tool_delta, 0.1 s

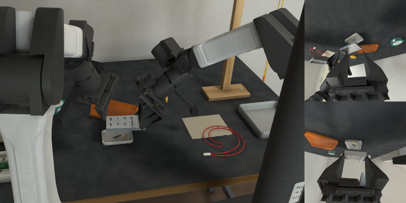R -14 553 788, -74 67 -7, 10 1 -99, 59. L -133 484 706, 23 84 50, -91 0 41, 45. Camera 621, 1 53 85, 100 -2 0

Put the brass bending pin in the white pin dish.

R494473508512500511490 L500500500
